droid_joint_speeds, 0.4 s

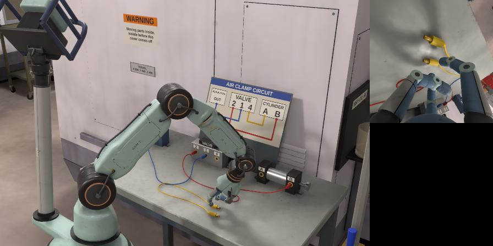R joints 35 35 99 27 60 -148, 396 -194 30, -3 43 -90, -7 90 43, 38, tips 0 28 102, 23 14 146, -23 14 147. Torso joints 278. Base. Camera -734 -939 958, 72 57 -40, 62 -78 -1

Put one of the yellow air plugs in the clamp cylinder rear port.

[-0.01, 0.10, 0.00, 0.02, -0.09, -0.05, 0.73, 0.000, 0.000, 0.000, 0.000, 0.000, 0.000, 0.000, 0.000, 0.000, 0.000, 0.000, 0.000, 0.000]
